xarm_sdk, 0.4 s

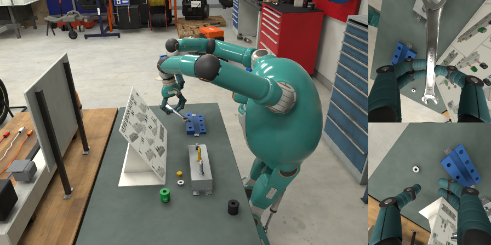R 497 -179 178, 0 1 -100, -86 51 0, 34, tips 0 -26 145, 12 25 147, -12 25 147. L 460 96 178, -11 -8 -99, 79 59 -13, 12, tips 0 17 130, 12 -13 131, -12 -13 131. Base. Camera 262 1352 830, 11 -87 -49, -99 -10 -4
right.set_servo_cartesian([496.9, -178.9, 178.1, 179.9, 0.5, -120.7])
right.set_gripper_position(228)
right.move_thumb(0.0, -26.3, 145.2)
right.move_index(11.5, 24.6, 146.9)
right.move_middle(-11.5, 24.6, 146.7)
left.set_servo_cartesian([459.5, 95.6, 177.5, -172.2, 0.3, 126.8])
left.set_gripper_position(83)
left.move_thumb(0.0, 16.7, 130.0)
left.move_index(11.5, -12.8, 131.0)
left.move_middle(-11.5, -12.6, 131.4)
base.move(0.0, 0.0, 0.0)

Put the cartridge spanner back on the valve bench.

right.set_servo_cartesian([496.9, -179.3, 177.9, 179.9, 0.5, -120.7])
right.set_gripper_position(226)
right.move_thumb(0.0, -26.4, 145.6)
right.move_index(11.5, 24.7, 146.8)
right.move_middle(-11.5, 23.9, 146.8)
left.set_servo_cartesian([459.2, 95.5, 178.1, -172.3, 0.3, 126.8])
left.set_gripper_position(0)
left.move_thumb(0.0, 3.8, 121.6)
left.move_index(11.5, 1.2, 122.0)
left.move_middle(-11.5, -1.4, 125.1)
base.move(26.6, -54.5, -5.0)
